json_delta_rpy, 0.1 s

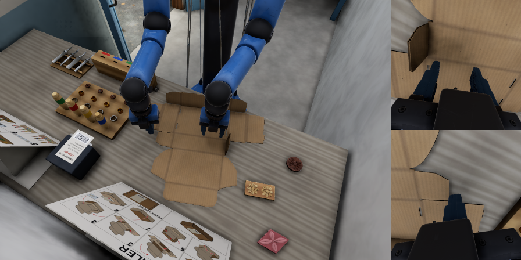R 562 -191 49, 0 4 -100, 21 -98 -4, 0. L 540 42 53, -1 -2 -100, 0 -100 2, 55. Base. Camera 960 52 770, -50 -9 -86, -16 99 -1

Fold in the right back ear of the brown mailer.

{"right": {"position": {"x": 0.5, "y": 1.8, "z": -8.3}, "rotation": {"roll": -1.2, "pitch": -0.1, "yaw": -4.0}}, "left": {"position": {"x": -0.8, "y": -0.5, "z": -8.8}, "rotation": {"roll": 0.8, "pitch": -0.2, "yaw": 0.0}}}
